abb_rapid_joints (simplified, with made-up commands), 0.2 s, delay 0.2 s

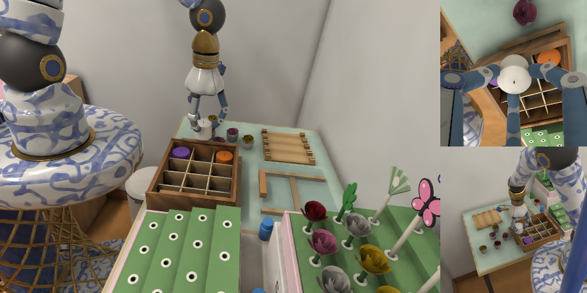R joints -75 20 -57 130 27 42 48, 367 138 924, 0 1 -100, 65 -76 -1, 39, tips 0 -28 146, 25 15 146, -23 13 146. Torso joints 523. Base. Camera 441 -452 1247, -3 83 -55, 99 9 8
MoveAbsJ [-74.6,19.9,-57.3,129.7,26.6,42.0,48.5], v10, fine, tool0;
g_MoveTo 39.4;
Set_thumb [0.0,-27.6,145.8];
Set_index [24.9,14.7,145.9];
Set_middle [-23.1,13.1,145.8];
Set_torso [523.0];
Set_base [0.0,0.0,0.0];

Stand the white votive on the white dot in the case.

MoveAbsJ [-67.1,20.2,-53.5,130.6,25.8,40.0,28.3], v150, fine, tool0;
g_MoveTo 24.4;
Set_thumb [0.0,-15.3,141.0];
Set_index [9.1,5.2,138.7];
Set_middle [-7.1,4.7,138.8];
Set_base [0.0,-0.2,0.0];
